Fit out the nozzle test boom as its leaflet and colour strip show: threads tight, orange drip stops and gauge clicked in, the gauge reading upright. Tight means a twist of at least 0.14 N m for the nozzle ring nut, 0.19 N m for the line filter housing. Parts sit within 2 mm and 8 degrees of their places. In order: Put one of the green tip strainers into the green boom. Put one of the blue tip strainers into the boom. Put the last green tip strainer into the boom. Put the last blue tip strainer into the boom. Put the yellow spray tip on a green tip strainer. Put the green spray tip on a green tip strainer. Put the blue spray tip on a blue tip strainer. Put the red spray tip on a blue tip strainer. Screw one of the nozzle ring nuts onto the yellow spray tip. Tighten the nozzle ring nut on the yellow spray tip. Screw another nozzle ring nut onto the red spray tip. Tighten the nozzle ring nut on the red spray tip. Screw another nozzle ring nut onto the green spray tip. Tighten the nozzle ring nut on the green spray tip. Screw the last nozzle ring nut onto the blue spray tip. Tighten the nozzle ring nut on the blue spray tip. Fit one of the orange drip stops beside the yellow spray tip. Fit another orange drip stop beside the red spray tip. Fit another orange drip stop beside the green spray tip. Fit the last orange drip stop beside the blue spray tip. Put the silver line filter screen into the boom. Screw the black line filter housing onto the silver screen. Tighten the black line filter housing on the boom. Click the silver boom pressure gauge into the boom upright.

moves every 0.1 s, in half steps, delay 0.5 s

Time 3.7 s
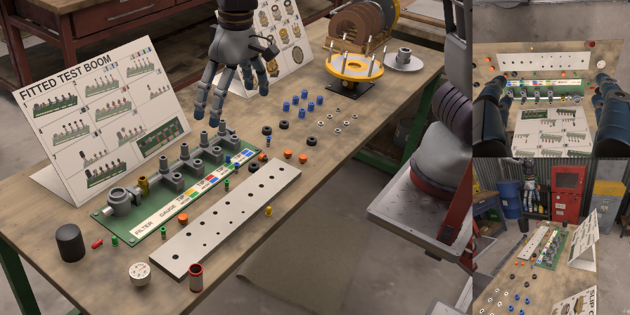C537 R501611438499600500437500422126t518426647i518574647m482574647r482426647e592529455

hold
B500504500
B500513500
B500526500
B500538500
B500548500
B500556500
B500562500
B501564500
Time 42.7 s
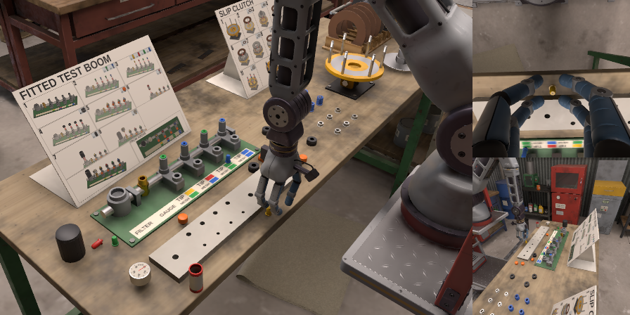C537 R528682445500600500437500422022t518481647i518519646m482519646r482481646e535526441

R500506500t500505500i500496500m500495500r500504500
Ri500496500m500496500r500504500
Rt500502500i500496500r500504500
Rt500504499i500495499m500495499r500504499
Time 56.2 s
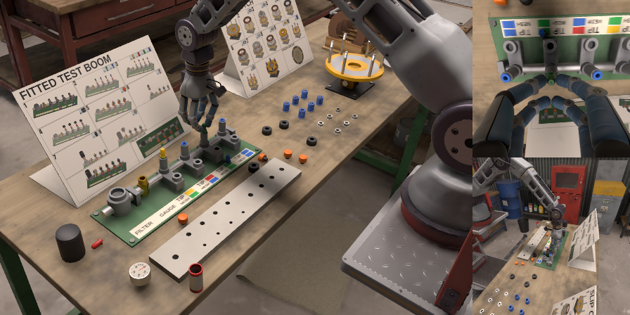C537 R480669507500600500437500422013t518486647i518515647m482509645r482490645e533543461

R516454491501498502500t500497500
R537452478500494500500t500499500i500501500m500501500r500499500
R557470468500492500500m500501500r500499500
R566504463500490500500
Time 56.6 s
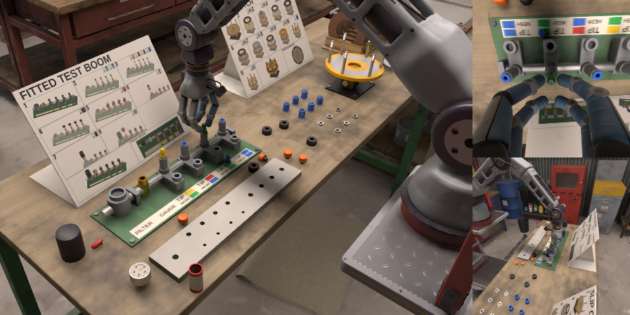C537 R480668507500600500437500422016t518484647i518516647m482514646r482486646e533543461

R563536466498490501500
R553560469497492499500
R545572476499492498500
R539568477
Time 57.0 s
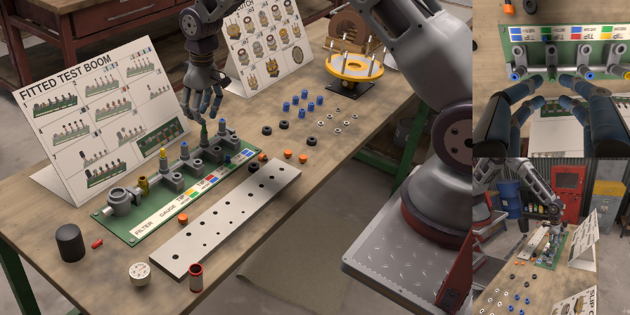C537 R485659504500600501439500421022t518481647i518519647m482519646r482481646e539533457

R529556485500496500500
R522542489500496500500
R513524494
R503508497
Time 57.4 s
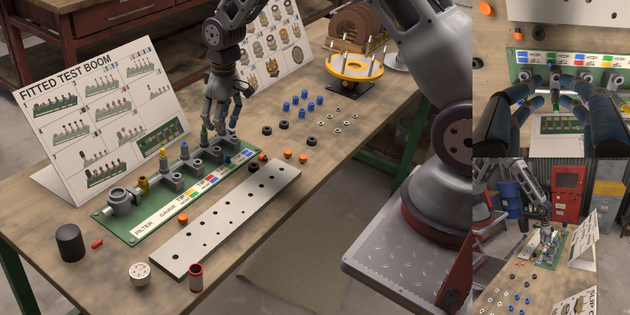C537 R498668497500600500445500417022t518481647i518519647m482519646r482481647e541533458

hold
hold
R500512500
R500526500
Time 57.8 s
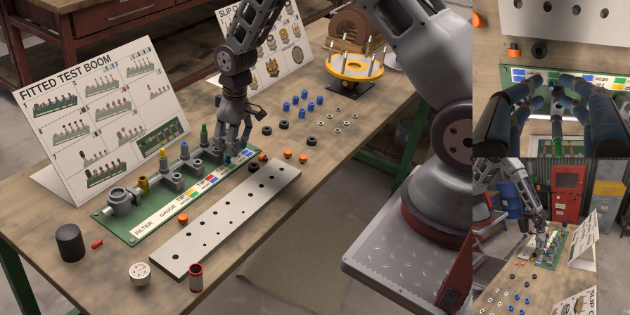C537 R504680494500600500447500415022t518481647i518519647m482519646r482481647e539536461

R500532500
R500530500t500503500i500498500m500499500r500502500
R500524500t500506500i500495500m500495500r500505500
R500514500i500495500
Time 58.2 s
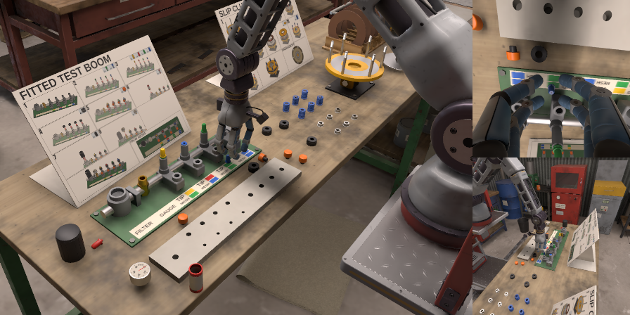C537 R504680494500600500447500415022t518481647i518519647m482519646r482481647e539537461

Rt500505500i500495500m500495500r500505500
R500502500t500502500i500499500m500499500r500501500
Rt500505498i500494498m500494498r500506498
Rt500501500i500498500m500499500r500501500
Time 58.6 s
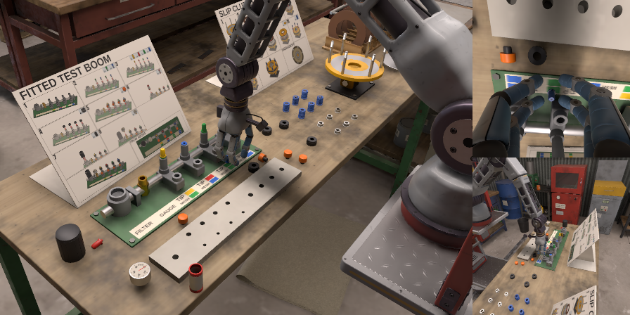C537 R504687494500600500447500415020t518482647i518518647m482519646r482482647e536542463

Rt500502499i500497499m500498499r500503499
Rt500505498i500493497m500492497r500508497
R500496500t500499500i500501500m500498500r500502500
R500482500i500502501m500498501
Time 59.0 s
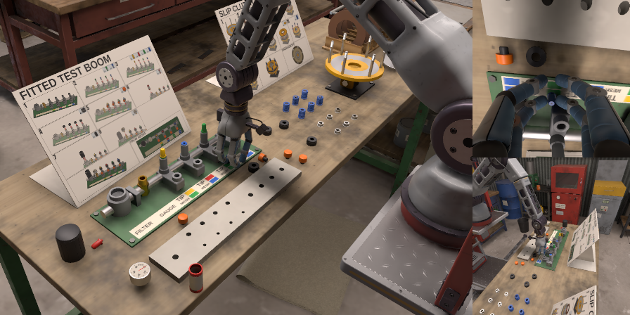C537 R504688494500600500447500415010t518488647i518514647m482514646r482486647e536542463

R499466503r500501501
R495448518500502500500r500502500
R492436534500506500500m500497500
R488434550500508500500r500503499
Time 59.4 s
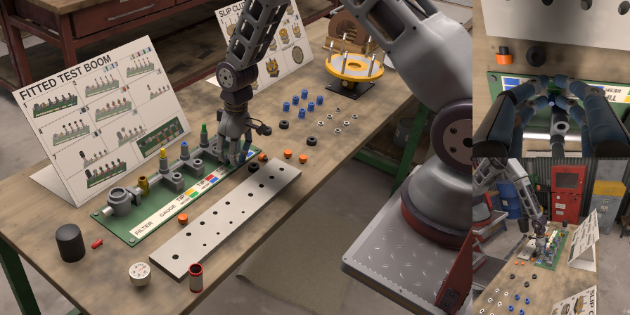C537 R504688494500600500447500415000t518492645i518508645m482512646r482488646e536542463

R487438559500510500500m500497499
R486446563500512500500
R487454560500510500500m500497498r500504499
R490472554500508500500
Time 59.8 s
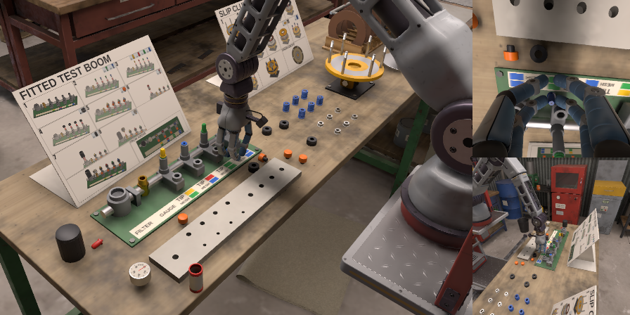C537 R503679496500600500446500416006t518489646i518511646m482513647r482487647e540536461

R490488541500506500500m500497498
R495500523500504500500
Rr500504498
hold
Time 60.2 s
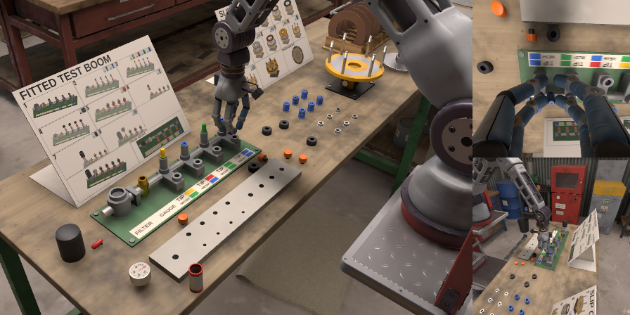C537 R500666508499600500440500420006t518489646i518511646m482512648r482487647e544534463

R498500501m500496499r500505498
hold
hold
Rm500495498
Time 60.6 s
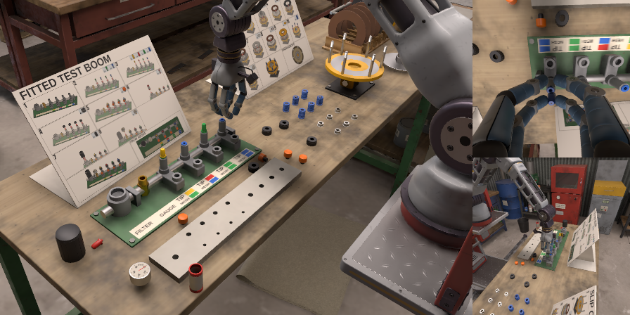C537 R499664516500600500437500422006t518489646i518511646m482512647r482488647e545536465

hold
R502504499
R502512499m500495498r500505498
R502516499
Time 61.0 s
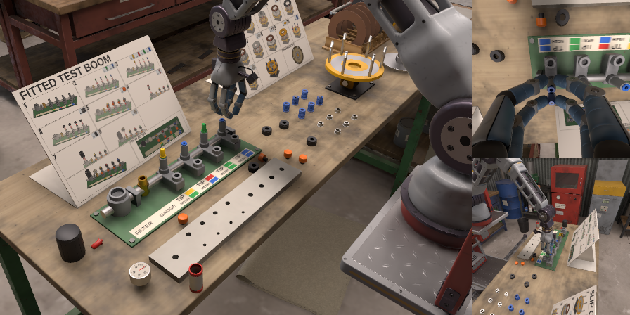C537 R499664516499600500437500422006t518489646i518511646m482513647r482488647e545536465

R500516500m500494498
R500512500
R500510500
R500506500
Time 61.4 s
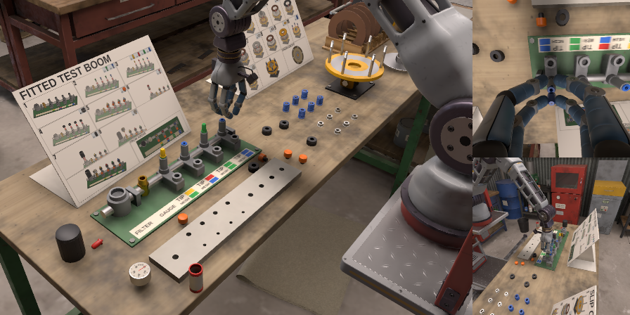C537 R499665516499600500437500422006t518489646i518511646m482512647r482488647e544536466

R498506501r500506498
R498504501
R500502500
hold
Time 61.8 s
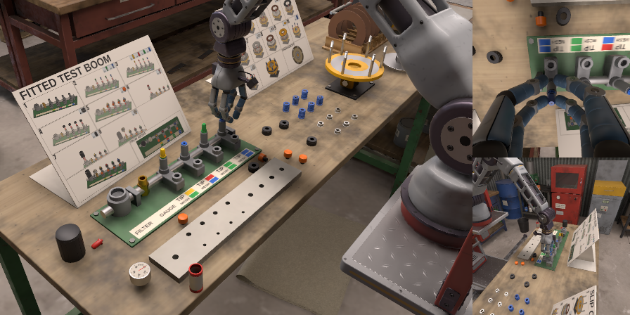C537 R499667516500600500437500422006t518489646i518511646m482512647r482488647e544538466

hold
Rt500497501i500503501m500496499r500503498
Rt500494500i500506500m500501499r500499498
Rt500492500i500508500m500504499r500496498
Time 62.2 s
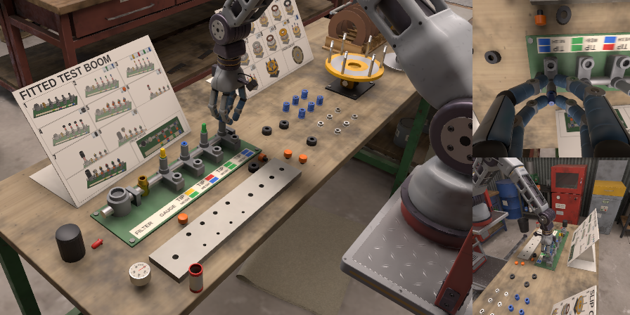C537 R499668516499600500437500422006t518489646i518511646m482512647r482488647e543538467

Rm500505499r500495499
Rm500505500r500495500
Rm500504500r500496501
R500496500m500503501r500497501
R500478500
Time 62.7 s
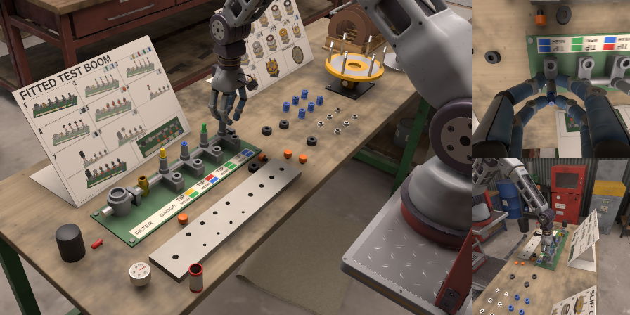C537 R499669516499600500437500422017t518483646i518516646m482513646r482486645e543538467

R496460493500498500500r500499501
R480446475500488500500
R464448453499478498500
R449462432500468500500
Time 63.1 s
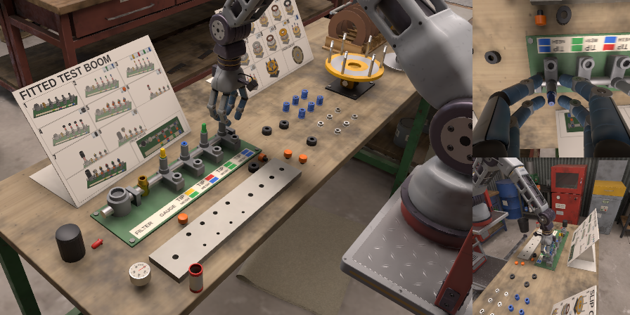C537 R499668516499600500437500422023t518480646i518519646m482519646r482481646e543538467

R442482422500462500500
R438494417500460500500
R438498415500460500500
R438498415498460501500
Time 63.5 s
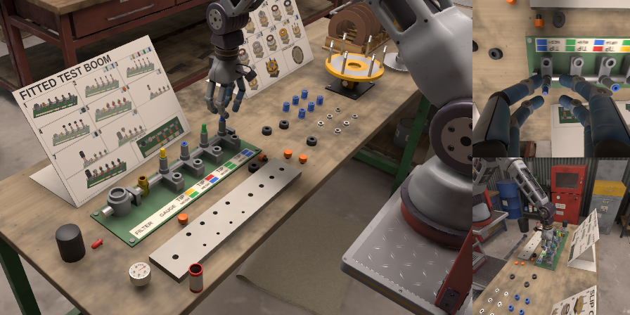C537 R495658510500600500444500417023t518480646i518519646m482520647r482480647e544532461

R438500415498460501500
R438502417500460500500
R438502417500460500500
R438506417498460501500
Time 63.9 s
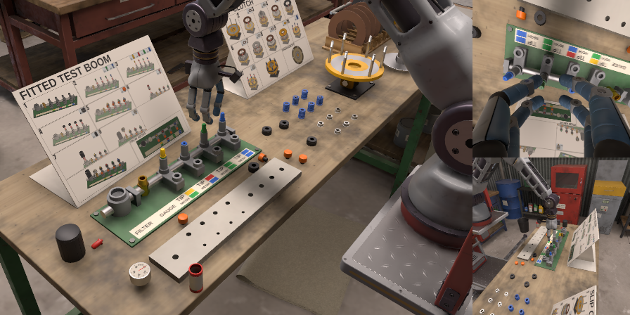C537 R482656493500600501470501405023t518480646i518519646m482520647r482480647e538530450

R438512417498462501500
R438520417500462500500
R438524417500460500500
R441526418498460501500
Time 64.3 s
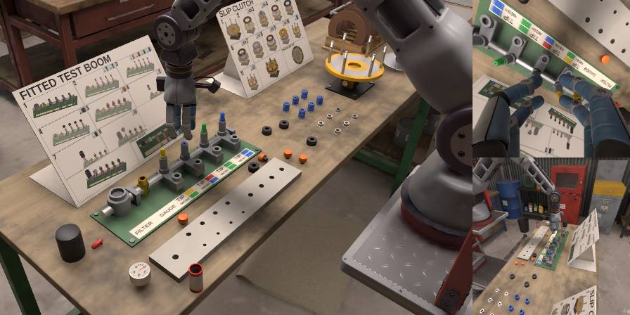C537 R467656472500600500504500400023t518480646i518519646m482520647r482480647e530531441

R441526420499462503500
R441526418501462502500
R439530419500462500500
R443540424498464501500
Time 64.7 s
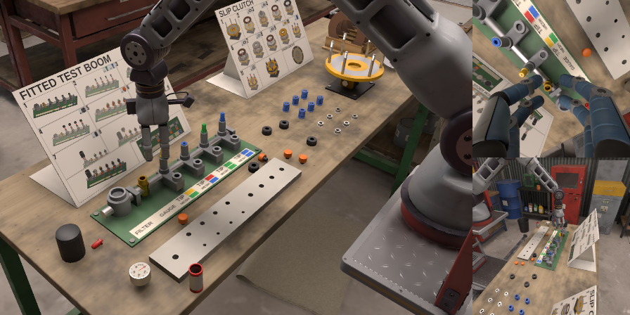C537 R453660454501600500533500405023t518480646i518519646m482520647r482480647e522536431

R449552432498468501500
R459564444501474502500
R468568458501480502500
R478558469499486503500
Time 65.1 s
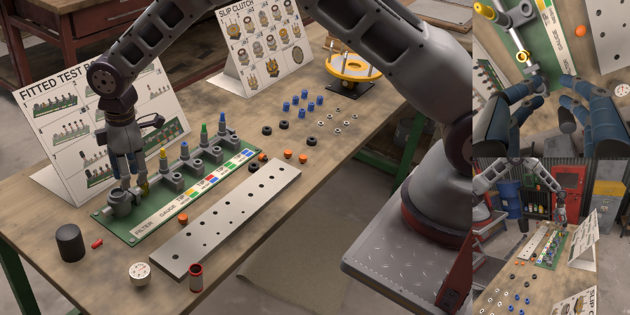C537 R442665439500600500555500417023t518480646i518519646m482520647r482480647e513544422

R485544479498490501500
R493522490
hold
R500498500501500502500
